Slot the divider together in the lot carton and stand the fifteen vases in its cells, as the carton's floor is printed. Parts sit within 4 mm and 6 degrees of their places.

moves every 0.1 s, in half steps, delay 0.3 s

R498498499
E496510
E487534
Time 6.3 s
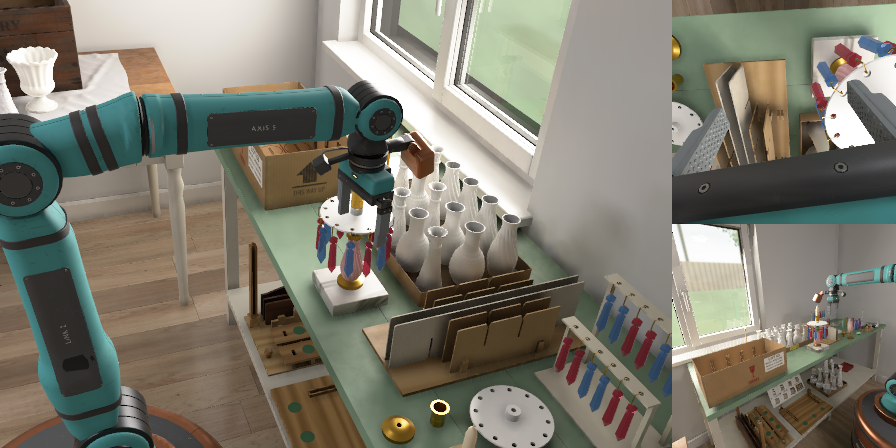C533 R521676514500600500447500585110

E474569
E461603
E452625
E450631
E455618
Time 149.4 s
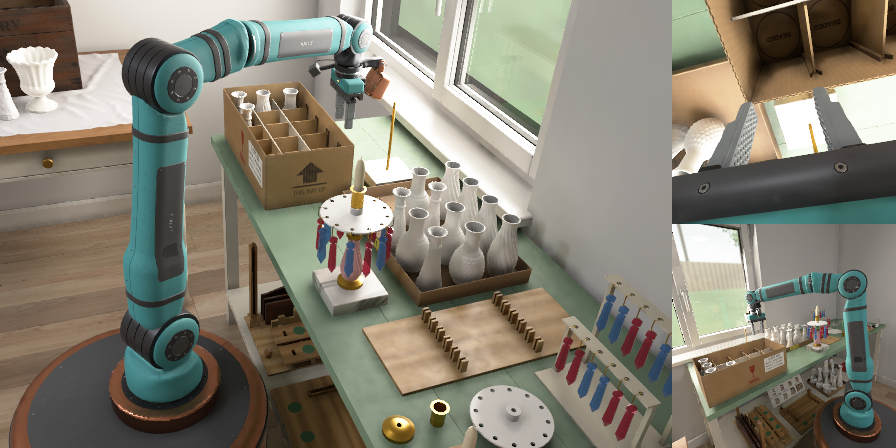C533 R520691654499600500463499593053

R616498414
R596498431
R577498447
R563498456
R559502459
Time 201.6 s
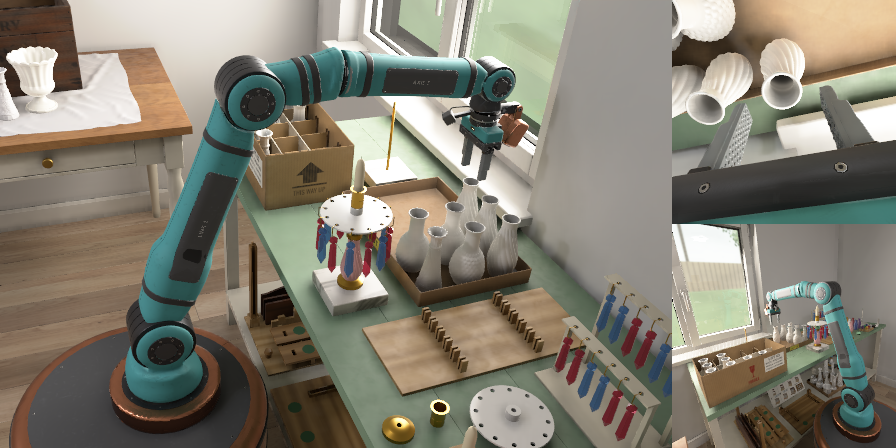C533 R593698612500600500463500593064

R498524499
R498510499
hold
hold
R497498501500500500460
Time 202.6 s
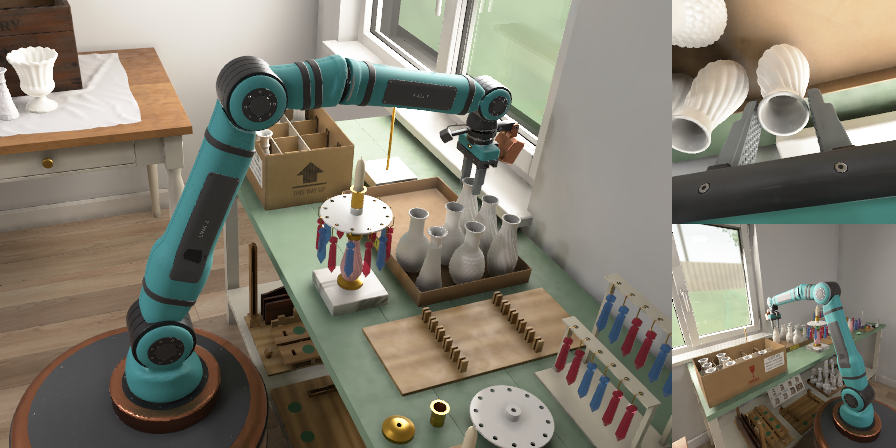C533 R593708612500600500463500593041

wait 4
R497482501
R497462501
R496428500
R493398502
R484368509
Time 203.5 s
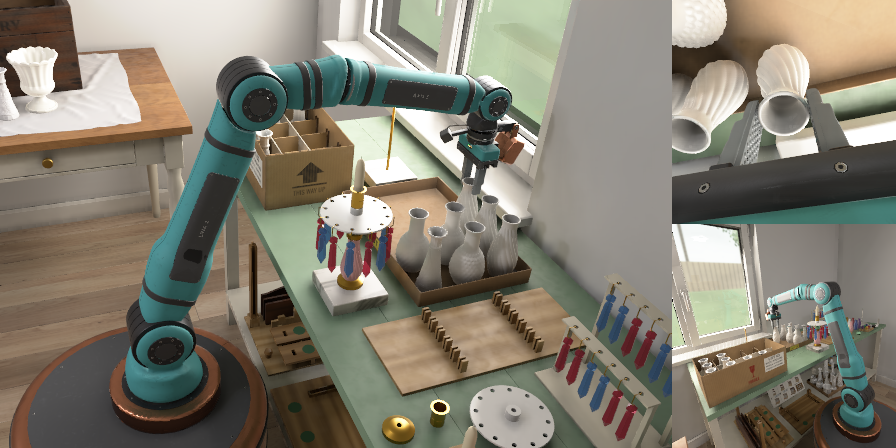C533 R593707612500600500463500593041

R469350520
R444348534
R421358548
R398380563
R380402575
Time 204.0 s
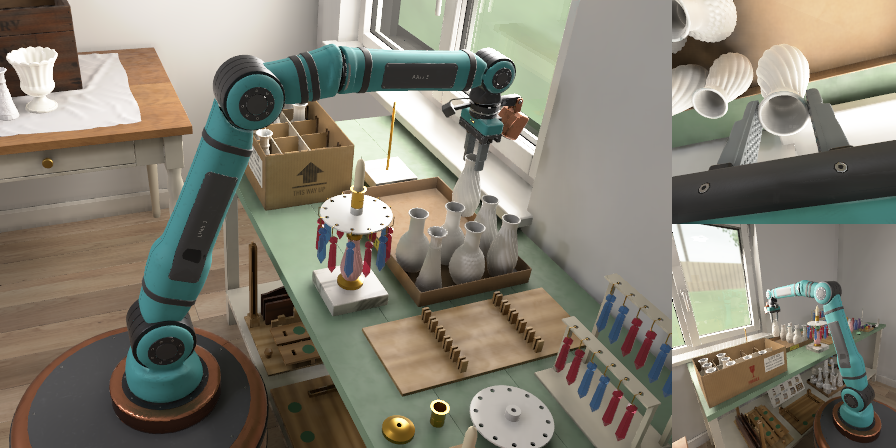C533 R590686614500600500463500593041

R366428583
R360448587
R355468589
R354480591
R353490590
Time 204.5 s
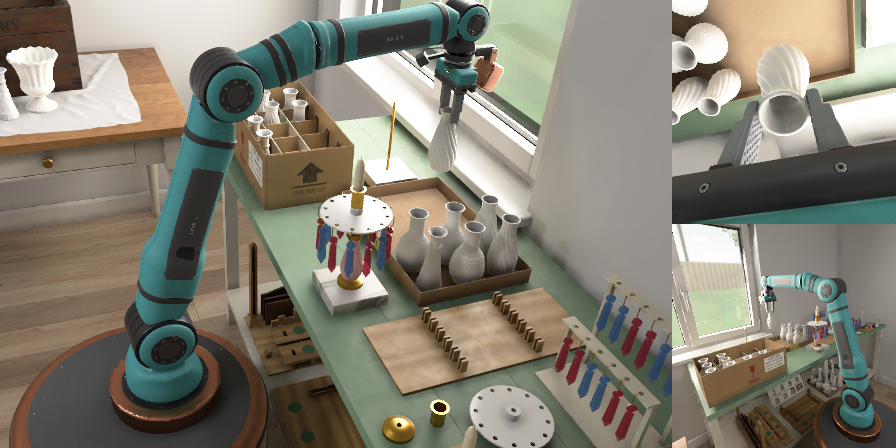C533 R569665627500600500463500593041

R352494592
R352496592
R352498592
R353498590
R353498590
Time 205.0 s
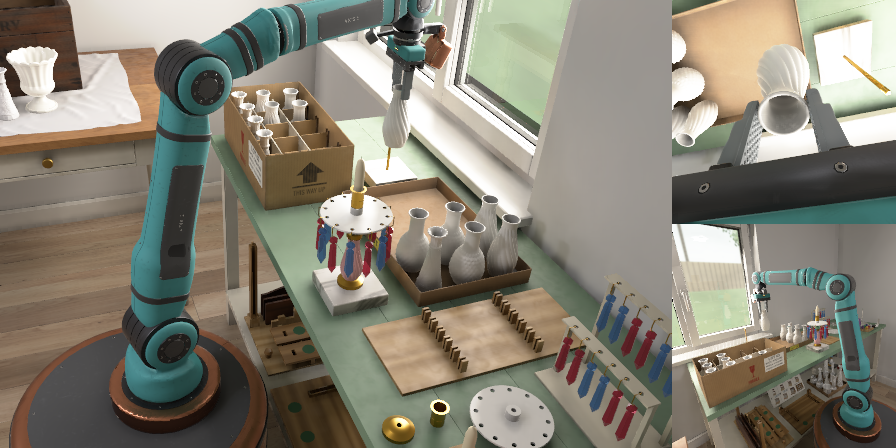C533 R541662645500600500463500593041

R352498592
R352498592
R352498592
R353498590
R355498589
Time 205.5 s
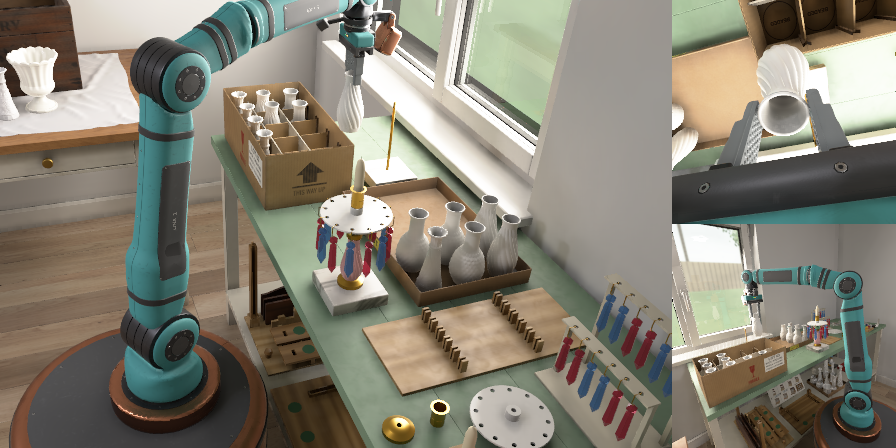C533 R513662663500600500463500593041

R361500585
R376504576
R395510564
R426516546
R452520528
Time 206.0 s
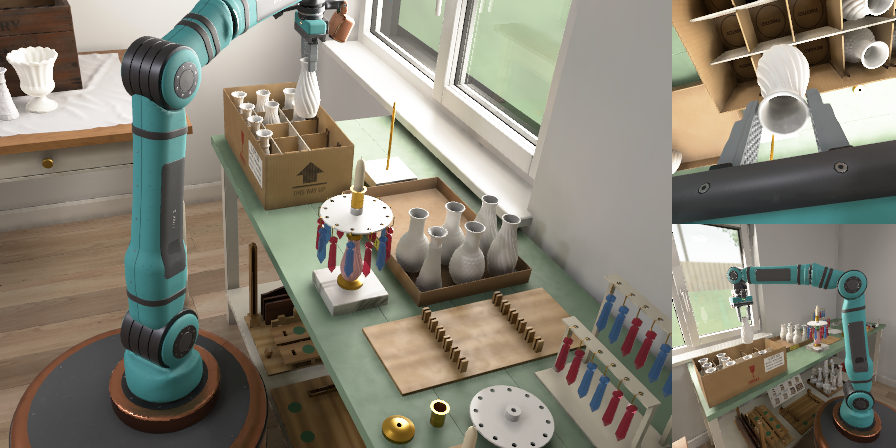C533 R484662681500600500463500593041

R478516513
hold
hold
hold
R499496497
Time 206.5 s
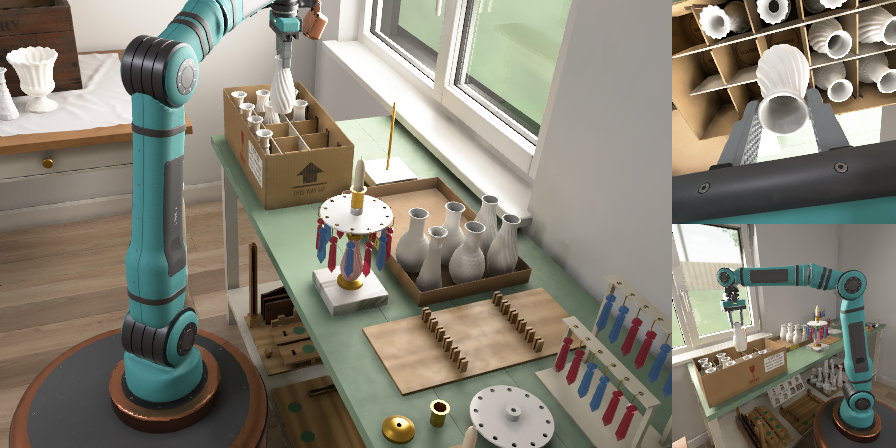C533 R472665689500600500463500593041

hold
hold
hold
R500496494
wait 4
R498512499
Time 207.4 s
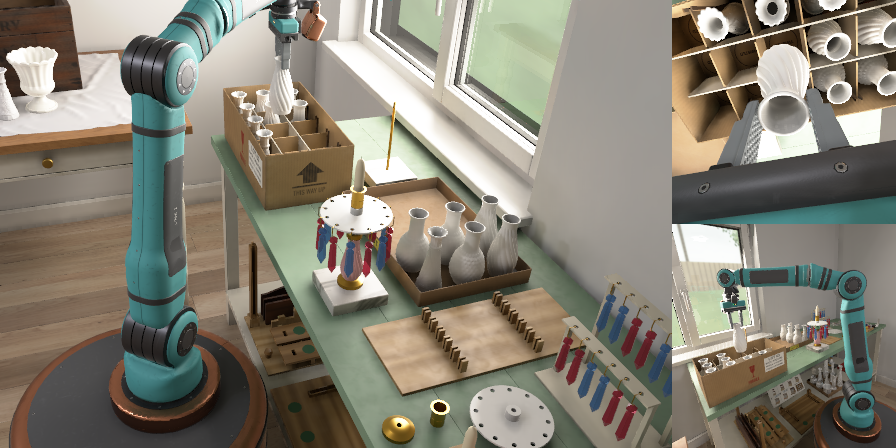C533 R472666688500600500463500593041

R497532501
R497564501
R498590499
R499614497
R499628497
R499632497
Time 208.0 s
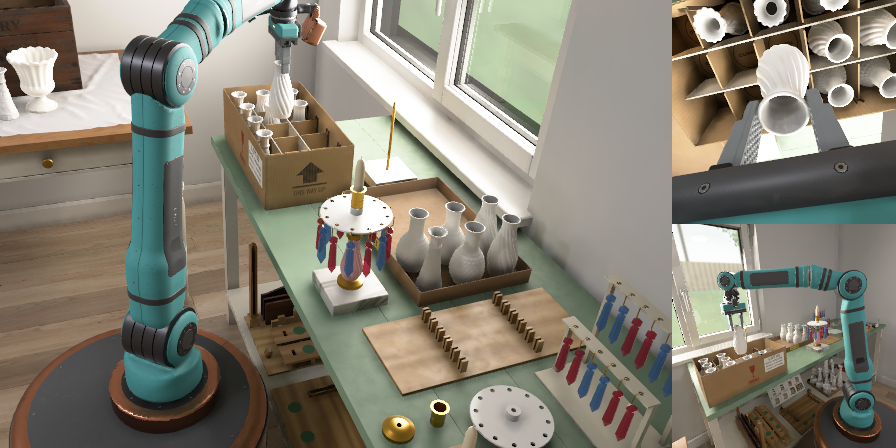C533 R472672689500600500463500593041

R499626497
R500606496
R500584496
R500556496
R499536497
